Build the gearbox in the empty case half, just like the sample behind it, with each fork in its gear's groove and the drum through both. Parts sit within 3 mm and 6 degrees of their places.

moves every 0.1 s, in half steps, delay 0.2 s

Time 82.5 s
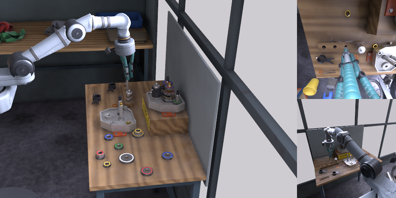C530 R478716702510599504578495438015e418648672

R477452417
R498474402
R515492398
R522500397
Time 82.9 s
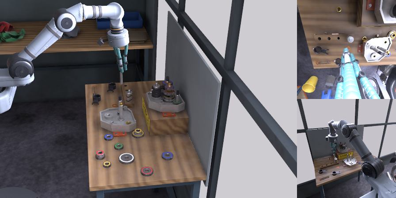C530 R473705686510599505578495438015e411635660

R524500395
R524498395
R524500398
R524502398
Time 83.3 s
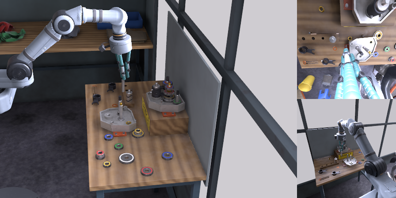C530 R478705663510599504578495438015e414635647

R525502397
R523512401
R521534408
R517554430
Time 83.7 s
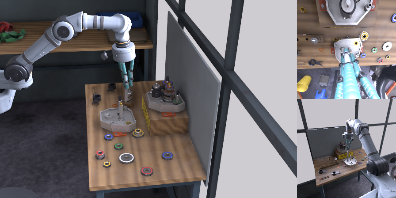C530 R483706641510599504578495438015e418638635

R510568460
R504562483
R502546496
R500526500
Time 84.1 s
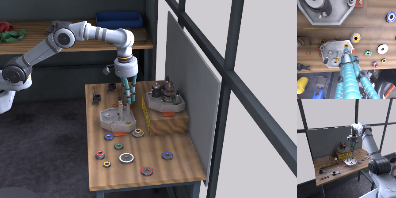C530 R486721630510599504578495438015e420641628

R498514501
R500506500
hold
hold
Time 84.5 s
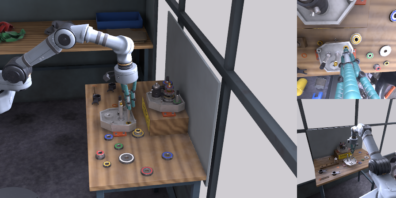C530 R486724630510599504578495438015e420642628

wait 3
R500502503
R500506503
R500512503
R500516500
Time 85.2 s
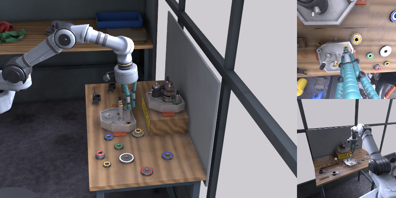C530 R486725630510599504578495438015e420642629

R500522500502500499500
R499524498e500504487
R499524498502500499500
R499518498
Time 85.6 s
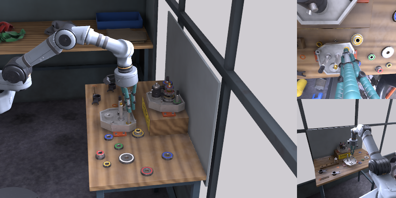C530 R486730631511599504578494438015e421643628

R500510500
hold
hold
R500502500500500500510
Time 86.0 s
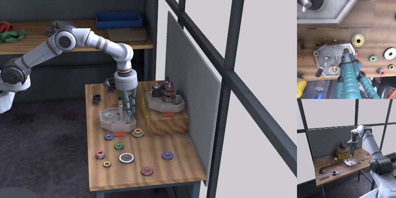C530 R486731630511599505578495438015e421643627

R500502500500500500508
R500500500
hold
R499488498
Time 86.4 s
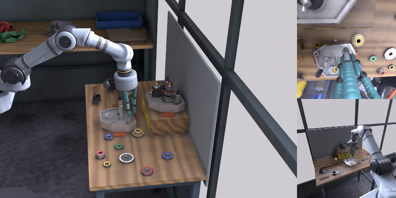C530 R486732631511599505578495438023e421643627

R500470500
R500448500
R500436500
R503440503
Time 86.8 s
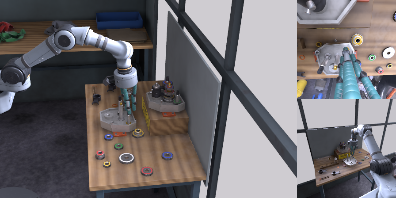C530 R486725630511599505578495438023e420642627

R506462510500502503500
R513498521500506503500
R520536533498510504500
R525560539497514505495
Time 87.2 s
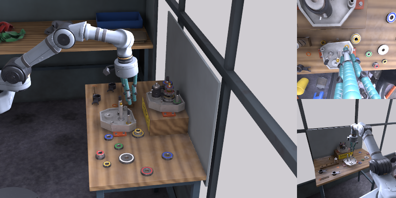C530 R487717633510599505577495437023e421643629

R529574543497516505500
R528574542498514504500
R520566533497510503500
R514550520498506501500
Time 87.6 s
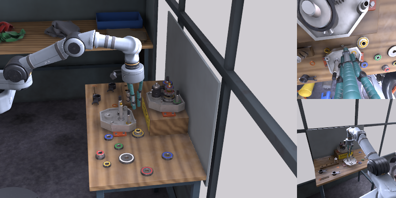C530 R493732642506600502570498429018e429658637

R509534511
R504522502
R501514502
hold
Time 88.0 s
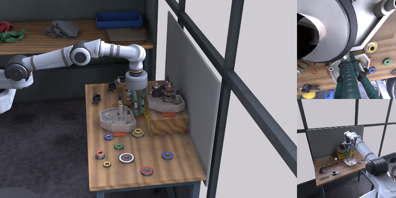C530 R494741644505600501568498427018e432665639

R501502502500502500500
hold
hold
hold
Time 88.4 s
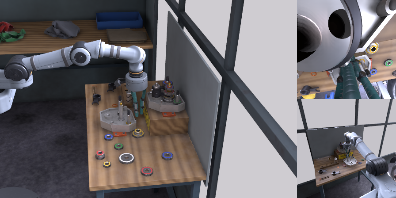C530 R495741645505600501568498426018e432666639

hold
R500512497
R499524496
R499528496
R502526499
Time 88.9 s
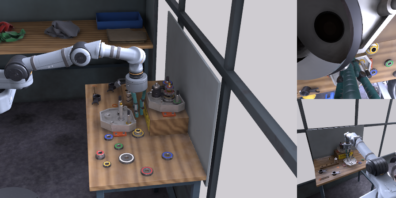C530 R494745644505600501568498426018e432666639

R500524500
R500518500
R497510497
R495502497
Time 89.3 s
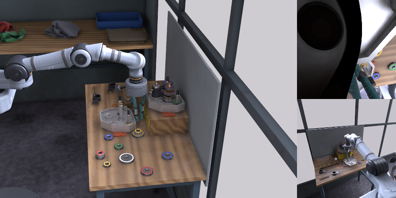C530 R494749644505600501568498426018e432667639

hold
hold
hold
R498500501500498500489
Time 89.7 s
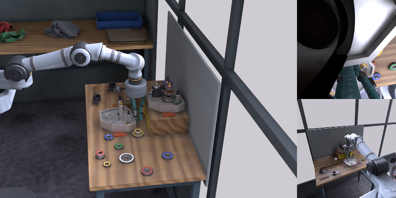C530 R494749643505600501567498426018e432666638

hold
R500500500500500500500
hold
hold
hold
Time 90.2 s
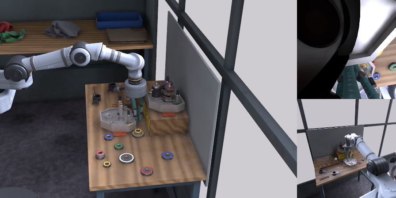C530 R494749644505600501568498427013e432666638

R504490502
R510472502
R502450509
R486430517
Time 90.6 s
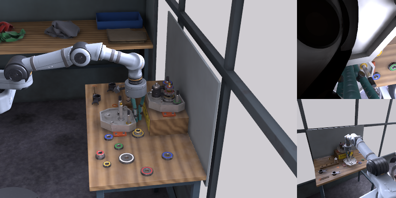C530 R494747644505600501568498427012e432667639

R469422534
R455428546
R451442550
R452460549
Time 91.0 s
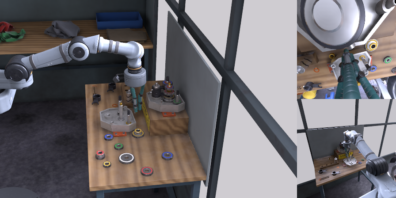C530 R489731651506600501568497427012e427653642

R462490538
R474522528
R486538515
R495536507
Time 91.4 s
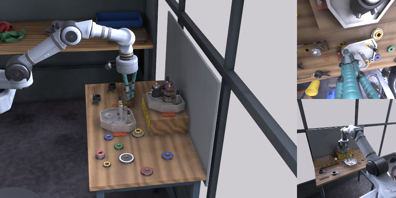C530 R481728659505600501568497427012e421643646

R500524500
R500514500
R500506500
hold
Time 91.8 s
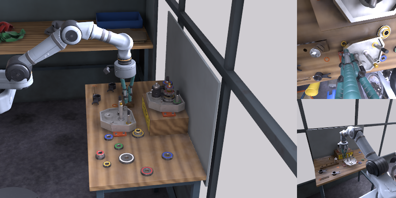C530 R480733660505600501568498427012e421645647

hold
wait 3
R497502500
R496506498500500503500
R497512500
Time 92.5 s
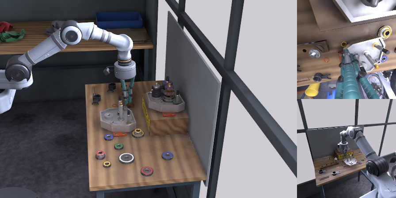C530 R480734660505600501568498427012e421644647

R500516500
R500516500
R500514500
R500508500
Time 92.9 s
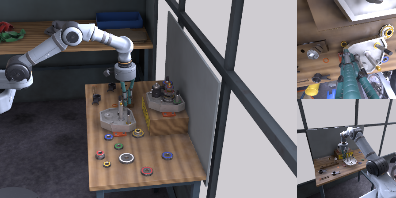C530 R480737660504600501568498427012e422646647

hold
hold
R500500500500500500510
R500500500500500500508
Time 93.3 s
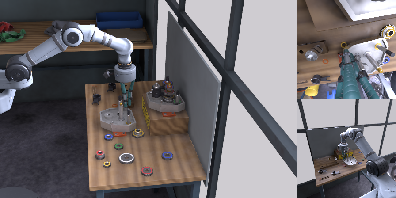C530 R480738660504600501568498427012e422646647

hold
hold
R500496500
R500478500
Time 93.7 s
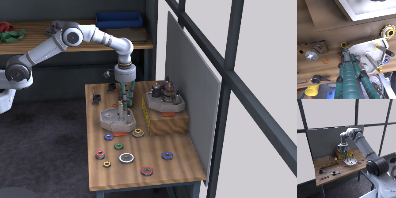C530 R480738660504600501568498427020e422646647

R500458503
R499440514500500497500
R502434533
R504456563502502496500
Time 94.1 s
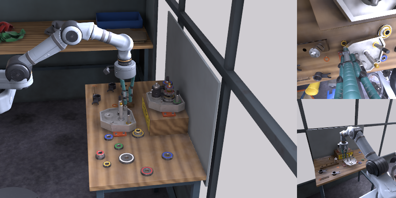C530 R480728662505600502568498427020e420643647

R504486588500504494495
R505506601499504493500
R506512605501502492500
R506512603502502490500
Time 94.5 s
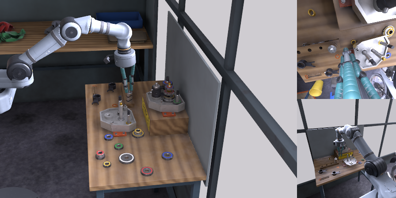C530 R481725678509600502566496425015e419644658

R506512603502502490500
R506512603502502490500
R506514603502502490500
R506522600502504490500
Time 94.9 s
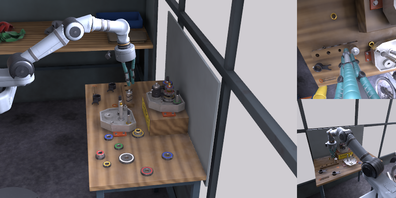C530 R482727700515599503565492424015e419650672

R506534590503504492500
R506550566502502493500
R504558536
R505550515
